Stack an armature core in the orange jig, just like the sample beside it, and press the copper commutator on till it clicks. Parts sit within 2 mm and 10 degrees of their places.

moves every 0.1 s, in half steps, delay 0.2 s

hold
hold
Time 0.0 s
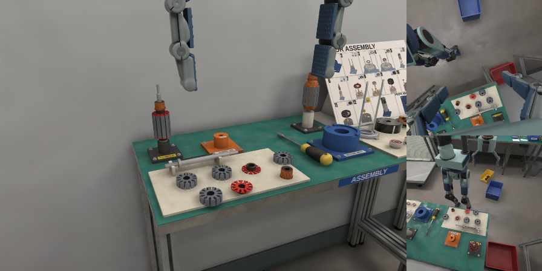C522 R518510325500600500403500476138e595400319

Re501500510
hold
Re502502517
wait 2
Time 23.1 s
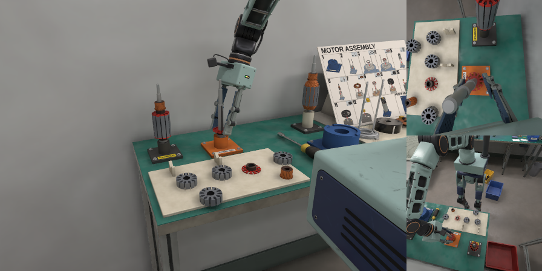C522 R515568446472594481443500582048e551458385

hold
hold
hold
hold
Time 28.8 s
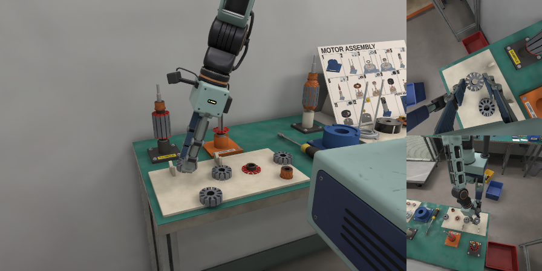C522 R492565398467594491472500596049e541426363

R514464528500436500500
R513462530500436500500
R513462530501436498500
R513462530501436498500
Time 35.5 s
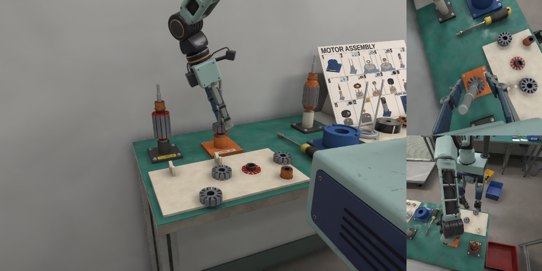C522 R519560447533594509525500403063e540449378

R577508451495508518500
R571528434495510522500
R564536430495510525500
R564538430494510524500
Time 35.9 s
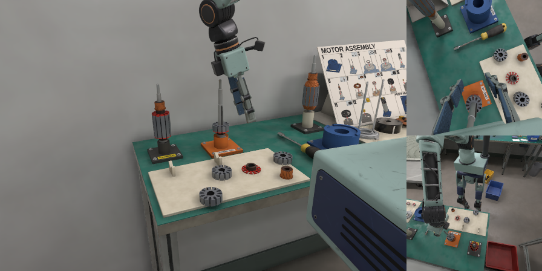C522 R535558440524597505521500402063e555436375

R561536431495510522500
R552532439497508519500
R539524453497506514500
R525516471497504510500
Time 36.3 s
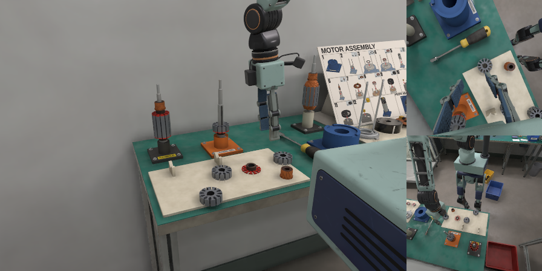C522 R549566425507600502513501401063e571429372

R516510484499502506500
R507504492498502504500
hold
hold
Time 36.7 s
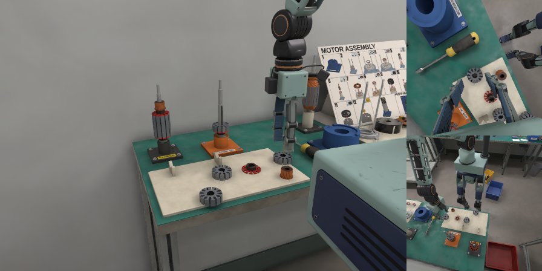C522 R554569419500600501511501401063e576428371

hold
hold
R500518500
R502534501
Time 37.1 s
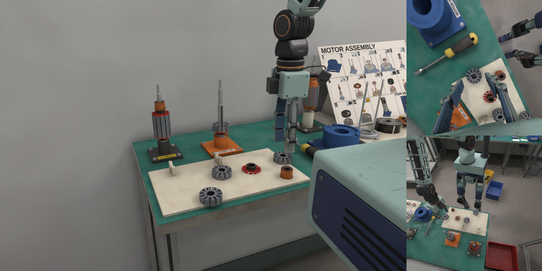C522 R554569419500600500510500401063e577429372

R501538503
R501534503
R500526500
R500516500
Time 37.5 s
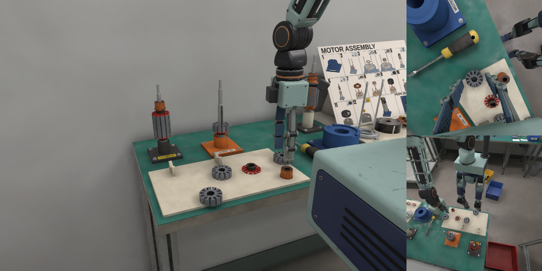C522 R554577420500600500511500401063e576434375

R500506500
hold
hold
R500500500500500500460
R500500500500500500460
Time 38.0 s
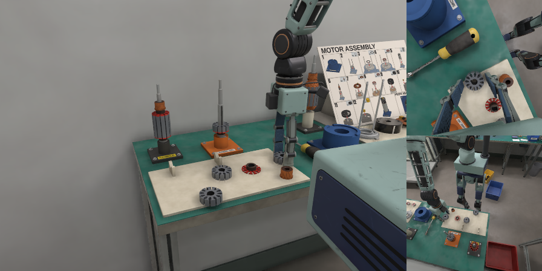C522 R554579420500600500510500401063e575435376

R500500500500500500460
R500500500500500500460
R500500500500500500490
R500500500500500500490
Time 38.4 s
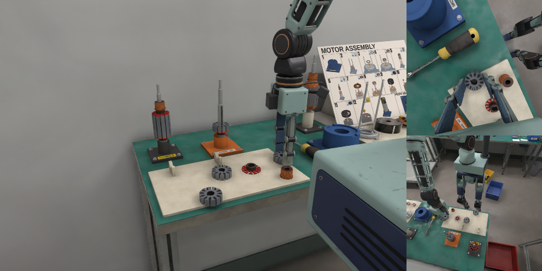C522 R554579420500600500510500401049e575435376

R500500500500500500490
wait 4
R500478500
R497456501500504500500
R487436507500522500500
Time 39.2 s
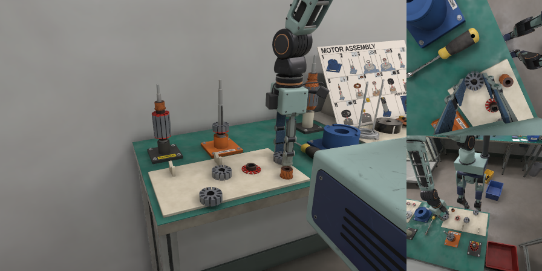C522 R554578419500600500510500401049e575434376

R478428515500542500500
R471432520500554500500
R468440521500560500500
R465444522500562500500
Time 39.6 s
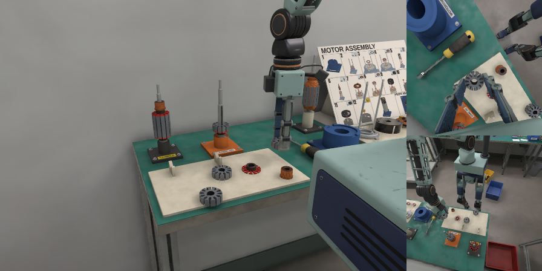C522 R550564422500600500489500401049e572426369

R464444524499564502500
R464444524499564502500
R467444523500564500500
R467444523500562500500
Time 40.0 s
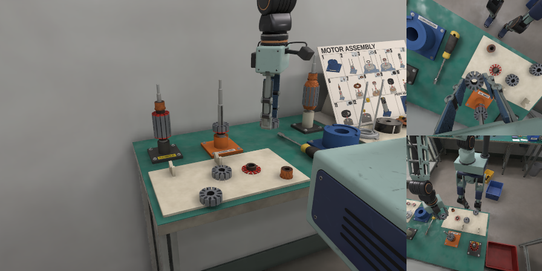C522 R543552427500600500444500417049e565422366

R465444522500562500500
R465444522500564500500
R467446523500562500500
R467444523500564500500
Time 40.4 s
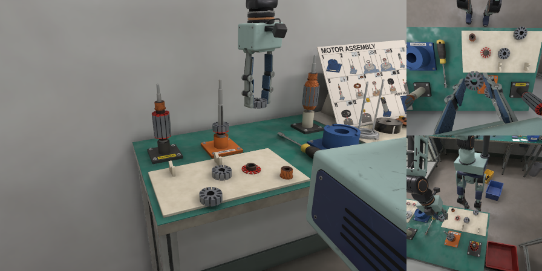C522 R536540431500600500412500452049e558420362

R464446524500564500500
R461456524502564501500
R460468528500562500500
R456480531500562500500
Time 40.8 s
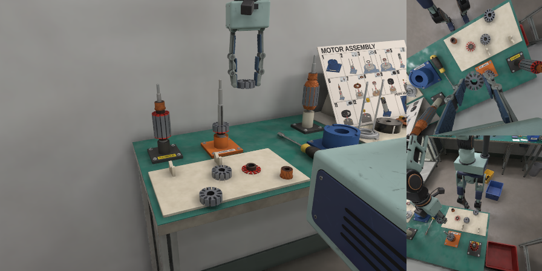C522 R528528437500600500400500499049e552421361

R453488531500560500500
R458498527502550501500
R465502522502538501500
R478504515502526501500
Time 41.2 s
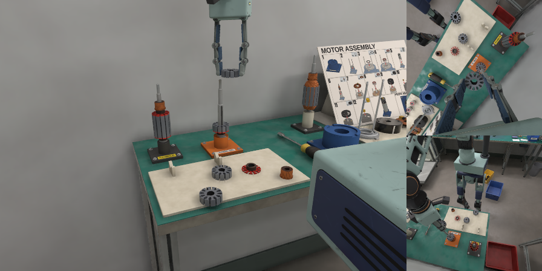C522 R518524443500600499410501543049e544427365

R486502508502516501500
hold
R499498502500502500500
hold
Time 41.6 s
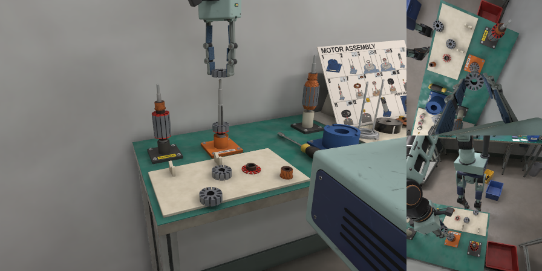C522 R514525446500600500419500558049e542430366

hold
hold
R501514498
R500532500
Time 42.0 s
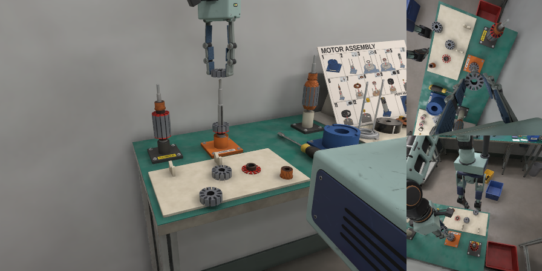C522 R514525446500600500419500559049e542430366

R500552500
R500566500
R501570498
R500560500
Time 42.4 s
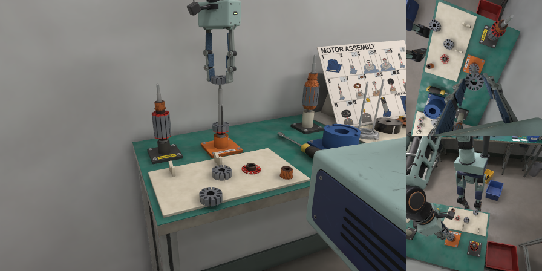C522 R514534446500600500419500559049e540433369

R500544500
R500528500
R500518500
R500518500
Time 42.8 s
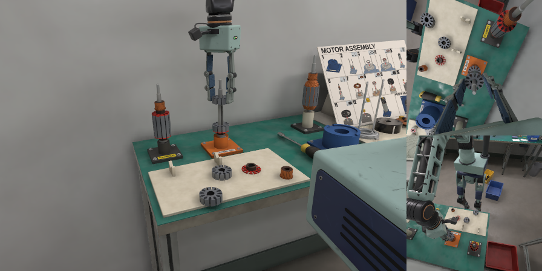C522 R514546446500600500419500558049e539437371

hold
hold
hold
hold
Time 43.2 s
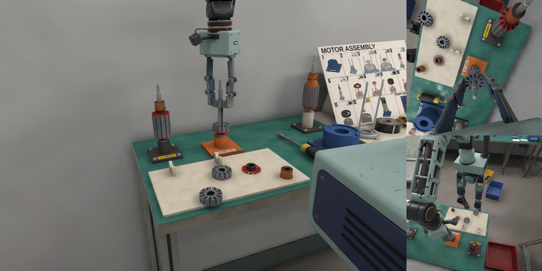C522 R514548446500600500419500559049e539438372

R500520500
R499542502
R500558500
R499552502
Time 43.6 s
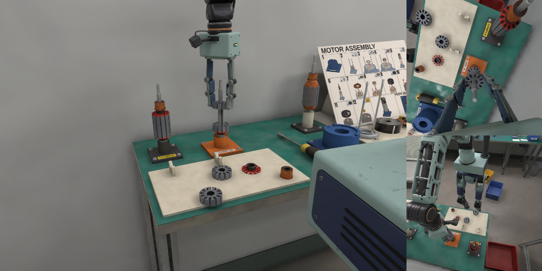C522 R514550446500600500419500558049e539440373

R500536500
R500520500
R500510500
hold
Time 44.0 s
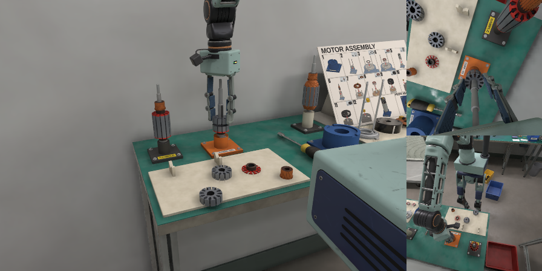C522 R514560446500600500419500558049e538444375

hold
R500504500500500500514
hold
hold
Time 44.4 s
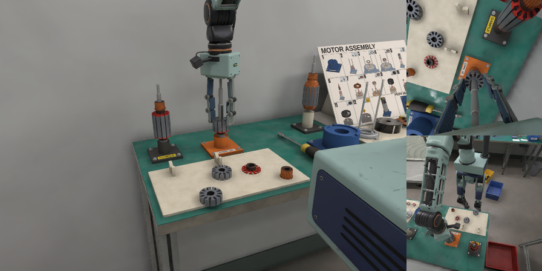C522 R514561446500600500419500558049e538445375

R500498500
hold
hold
hold
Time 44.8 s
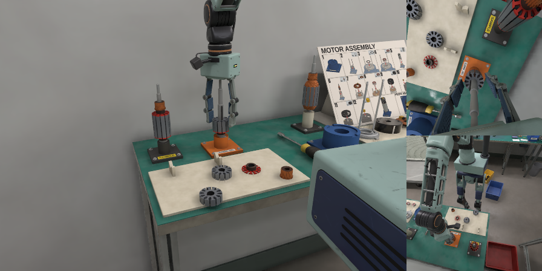C522 R514561446500600500419500558063e538445375

R488490484
R476482464
R466478438500502500500
R467484418500506500500
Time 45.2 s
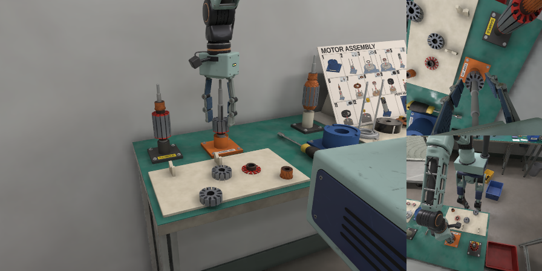C522 R511559442500600500419500558063e537441372

R476500402500510500500
R488516397498512499500
R493526396497512501500
R495526397497512501500
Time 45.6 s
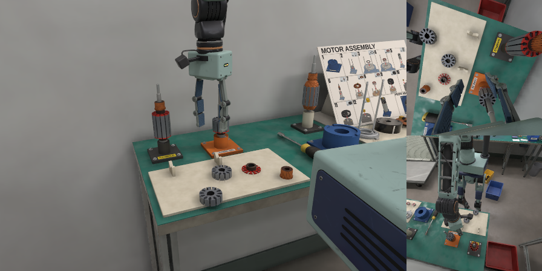C522 R506559422500600501423499564063e533430362

R495524397498512499500
R493524396498514499500
R492524398498514499500
R493524400498512499500
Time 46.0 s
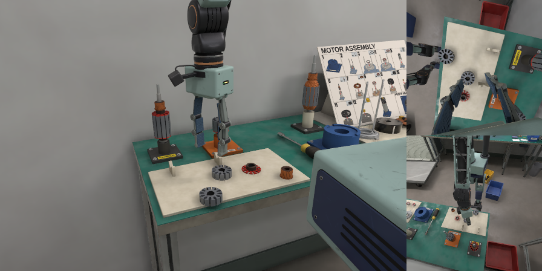C522 R505564400500600501429500571063e529424353

R495520413500510500500
R496516432500508500500
R496510457497506501500
R497508476
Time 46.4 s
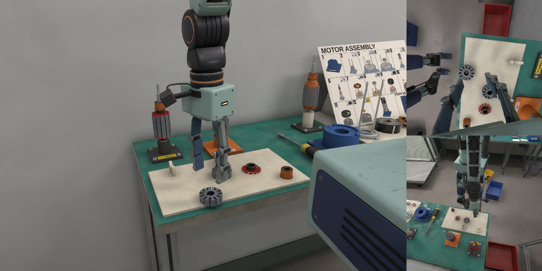C522 R504569381500600501435499576063e525421345

R500504491
R500502496
hold
hold
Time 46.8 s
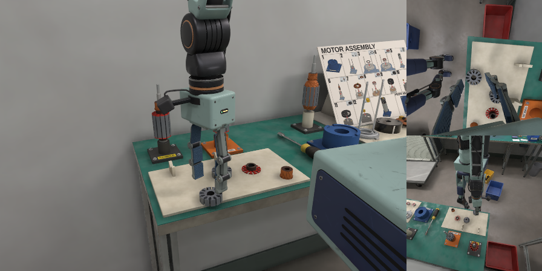C522 R504570378500600500436500577063e525421345

hold
R503514499
R504528500
R504536500
R502532501
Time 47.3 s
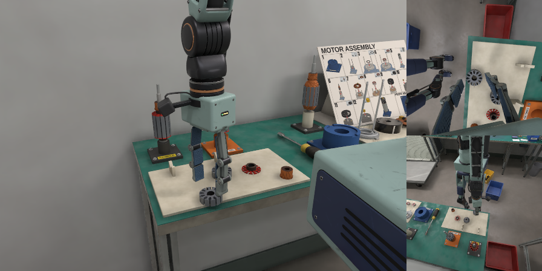C522 R504573378500600500436500577063e524423346

R500524500
R500514500
R500506500
R500502500
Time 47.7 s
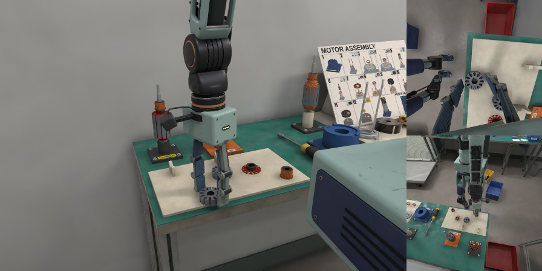C522 R505578378500600500436500577063e522427350

hold
hold
R500500500500500500460
R500500500500500500460
R500500500500500500460
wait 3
R500500500500500500460
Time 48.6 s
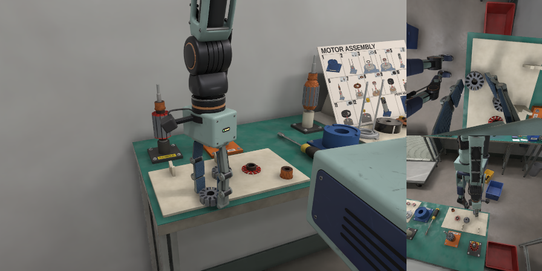C522 R505578378500600500436500577062e522427350

R500500500500500500460
R500500500500500500490
R500500500500500500490
R500500500500500500490
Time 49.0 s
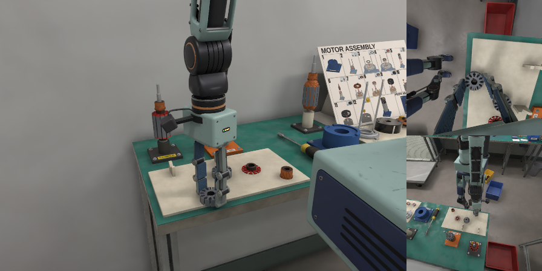C522 R505578378500600500436500577049e522427350

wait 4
R500478500
R501454503500498500500
R504434523500488500500e533460482
R507428545501476498500e543464492
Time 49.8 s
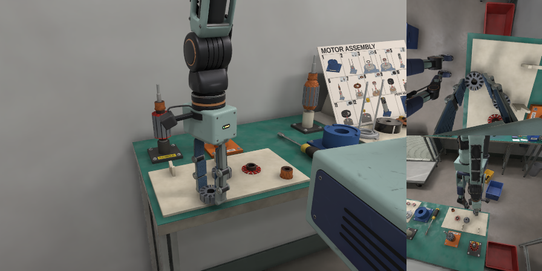C522 R505574378500600500436500577049e524423347

R509426567501466498500e547470501
R510428576500460500500e545480509
R511432579500458500500
R513432580500456500500
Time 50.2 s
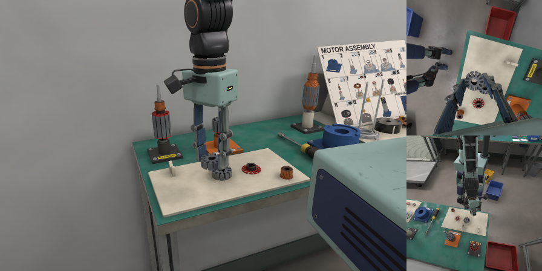C522 R506558391500600500420500559049e534417347

R510432581500456500500
R510432581500458500500
R512434577501458498500
R511432579501458498500
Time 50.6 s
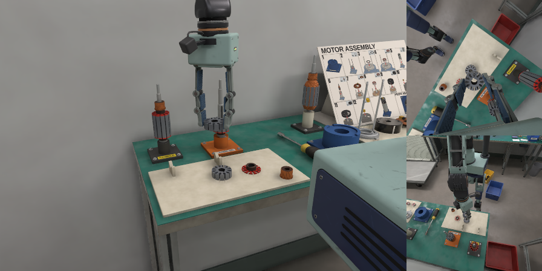C522 R509543408500600500405500530049e542416351

R511432579500458500500
R512438582502458501500
R514450587502456501500
R513464589502456501500
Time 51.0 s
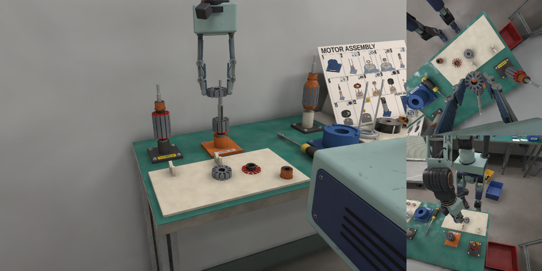C522 R511529426500600500400500498049e546418356

R511486579500464500500
R507500561500474500500
R505504541503482499500
R503502524503490499500
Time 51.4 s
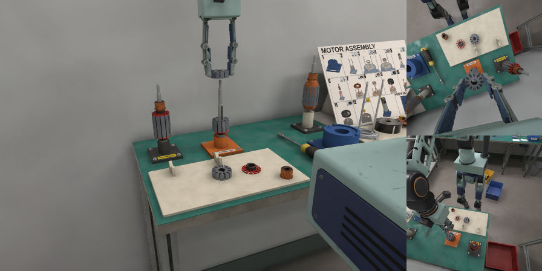C522 R514525443500600499404500471049e548428367

R501500510502496501500
hold
hold
hold
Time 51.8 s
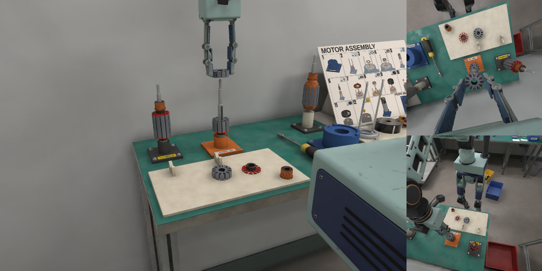C522 R514525446500600500406500467049e548430369

hold
R498514499
R499532497
R499554497
R501568498
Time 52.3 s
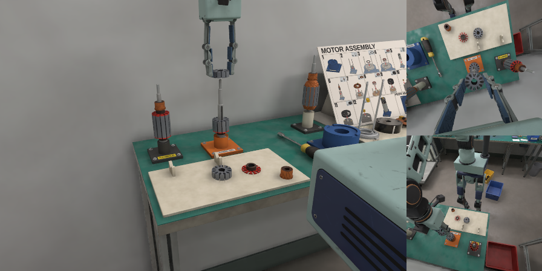C522 R514527446500600500406500467049e548431369

R500570500
R500558500
R501540498
R500524500
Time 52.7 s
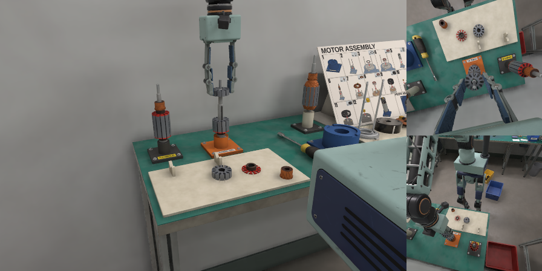C522 R514541446500600500406500467049e547436373

R500518500
R499516502
hold
R500500500
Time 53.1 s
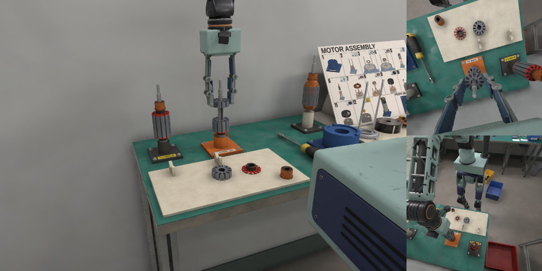C522 R514547445500600500406500467049e546438374

hold
hold
R500514500
R500530500
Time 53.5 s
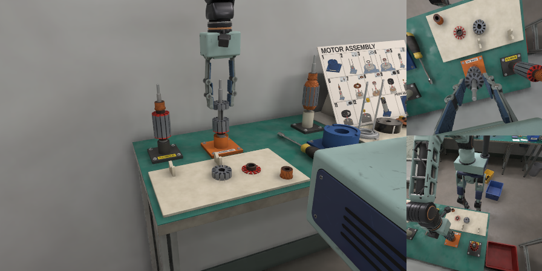C522 R514548446500600500406500467049e546438374

R500538500
R500532500
R500522500
R500514500
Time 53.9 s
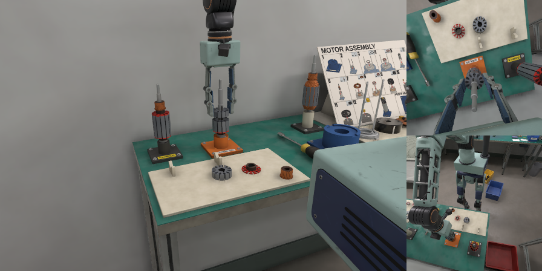C522 R514555446500600500406500467049e545441376

R500506500
hold
hold
R500502500500500500514
hold
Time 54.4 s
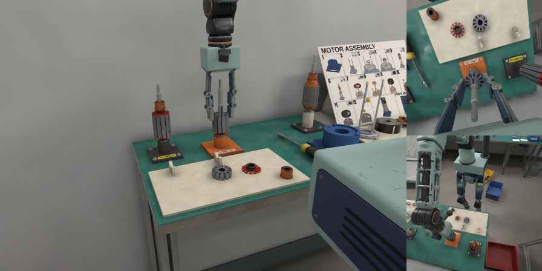C522 R514557446500600500406500467049e545442376

hold
hold
hold
hold
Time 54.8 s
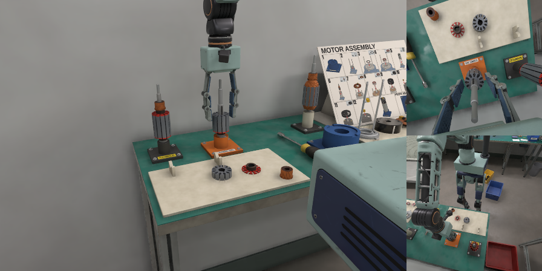C522 R514557446500600500406500467063e545442377

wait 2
R508490482
R513482459
R514484433
R509498414
R497520405
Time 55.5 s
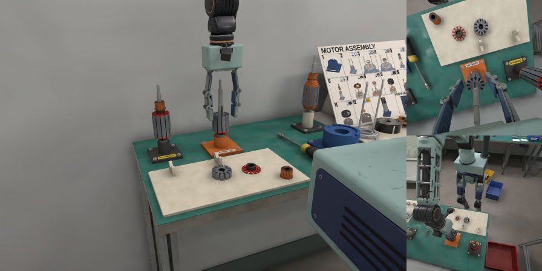C522 R516554440500600500406500467063e547434372

R487540408
R483552411
R484550413
R485544423
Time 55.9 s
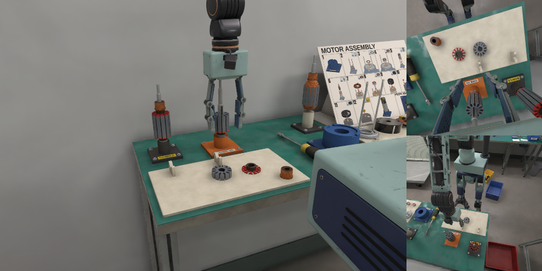C522 R515560420500600501406500467063e544427365

R488532443
R492522461
R495512477
R499506490
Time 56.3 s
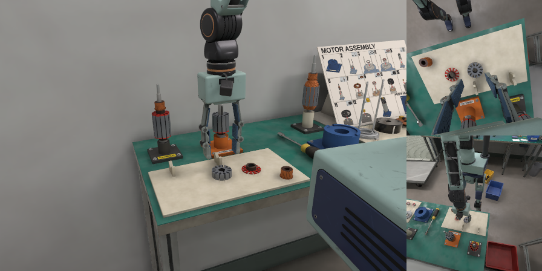C522 R512569405500600500406500467063e540426362

hold
hold
hold
hold
